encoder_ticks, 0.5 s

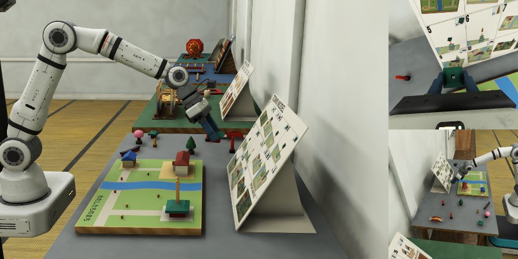R joints -5 20 96 -19 31 31, 704 21 130, 57 -12 -81, -22 -98 -1, 46. Torso joints 285. Base. Camera 673 -1194 495, -3 96 -28, 100 3 0
1988,2271,3143,1830,2404,2406,46,285,0,0,2048

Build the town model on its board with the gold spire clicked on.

2160,2208,3192,2080,2391,2006,36,285,0,0,2048
